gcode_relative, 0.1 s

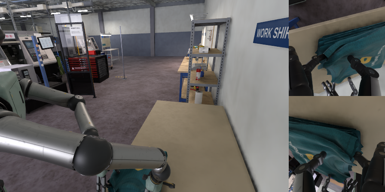R 588 -332 93, 2 44 -90, -64 -68 -35, 56, tips 0 -37 145, 23 101 131, 0 36 146, -23 102 129. L 451 -176 91, 42 -11 -90, 83 44 34, 57, tips 0 38 145, 23 -103 129, 0 -36 146, -23 -101 130. Base. Camera 290 -812 822, 48 80 -36, 85 -52 -3

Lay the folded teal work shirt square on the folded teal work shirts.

T1 G91 G1 X-1.8 Y-1.0 Z0.4 A0.0 B0.0 C0.0 S55.1
T2 G91 G1 X-1.8 Y-2.4 Z0.3 A0.0 B0.0 C0.0 S44.0
T2 M100 (thumb) 0.0 -4.1 -1.0
T2 M100 (index) 0.0 3.4 2.4
T2 M100 (middle) 0.0 6.2 -1.0
T2 M100 (ring) 0.0 3.1 1.9
